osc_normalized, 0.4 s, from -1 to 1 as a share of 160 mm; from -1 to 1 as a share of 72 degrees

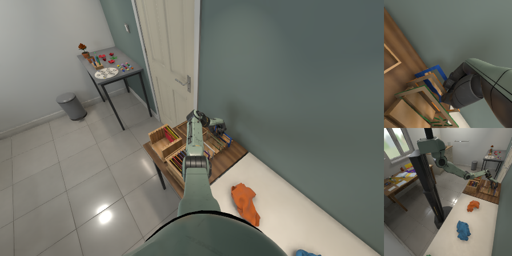R 790 41 109, -10 -43 -90, 85 -50 14, 0, tips 19 45 149, 31 64 151, 8 64 151, -14 49 80. Base. Head 17 47. Camera 106 23 889, 65 19 -74, 29 -96 0

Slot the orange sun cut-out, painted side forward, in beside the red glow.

[0.000, 0.001, 0.018, 0.000, 0.000, 0.000, 0.99, 0.006, 0.047, -0.026, -0.004, -0.013, -0.017, -0.005, -0.021, -0.022, -0.001, 0.000, -0.024, 0.000, 0.000, 0.000, 0.000, 0.000]
